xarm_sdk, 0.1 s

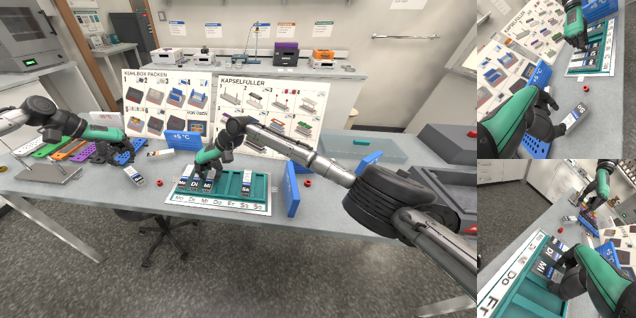R 519 123 915, 0 -1 -100, 8 100 -1, 15, tips 15 26 124, 16 67 125, 7 45 62, -10 43 56, -22 41 51. L 532 407 971, -1 -1 -100, -64 77 0, 17, tips 15 -24 124, 15 -69 125, 7 -43 74, -10 -40 66, -22 -39 59. Base. Head 3 36. Camera 126 4 1343, 75 4 -66, 5 -100 0
right.set_servo_cartesian([519.1, 123.1, 915.2, -179.1, -0.1, 175.4])
right.set_gripper_position(130)
right.move_thumb(15.3, 26.3, 124.3)
right.move_index(15.6, 66.6, 124.9)
right.move_middle(6.6, 45.4, 62.4)
right.move_ring(-10.1, 43.1, 55.9)
right.move_little(-21.8, 41.4, 50.6)
left.set_servo_cartesian([532.4, 406.9, 970.8, -179.9, -0.7, -140.2])
left.set_gripper_position(154)
left.move_thumb(15.0, -24.0, 124.3)
left.move_index(14.9, -69.5, 125.4)
left.move_middle(6.6, -43.4, 73.9)
left.move_ring(-9.9, -40.5, 65.9)
left.move_little(-21.6, -39.4, 59.1)
base.move(0.0, 0.0, 0.0)
head.move(2.9, 35.9)

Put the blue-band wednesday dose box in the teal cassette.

right.set_servo_cartesian([519.4, 123.2, 920.8, -179.1, -0.1, 175.4])
right.set_gripper_position(139)
right.move_thumb(15.4, 26.2, 124.3)
right.move_index(15.6, 69.6, 124.9)
right.move_middle(6.6, 44.6, 62.9)
right.move_ring(-10.2, 43.4, 55.7)
right.move_little(-21.4, 41.5, 50.6)
left.set_servo_cartesian([532.6, 407.0, 970.7, -179.9, -0.7, -140.2])
left.set_gripper_position(156)
left.move_thumb(15.1, -23.8, 124.3)
left.move_index(14.7, -69.3, 125.4)
left.move_middle(6.5, -43.6, 74.0)
left.move_ring(-9.9, -40.5, 66.1)
left.move_little(-21.4, -39.4, 58.8)
